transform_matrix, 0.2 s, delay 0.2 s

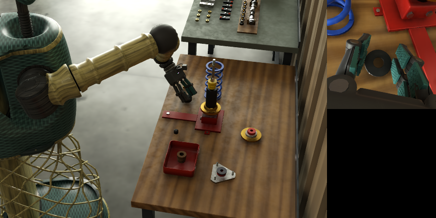R 724 161 42, 47 -52 -71, -74 -67 0, 49. Base. Camera 280 -1698 1490, 13 77 -63, 98 -17 0
matrix: 0.473 -0.743 0.473 0.724 -0.525 -0.670 -0.525 0.161 0.707 0.000 -0.707 0.042; gripper: 0.049
base: 0.000 0.000 0.000

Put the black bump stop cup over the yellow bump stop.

matrix: 0.495 -0.713 0.497 0.729 -0.504 -0.701 -0.504 0.153 0.708 -0.001 -0.707 0.132; gripper: 0.038
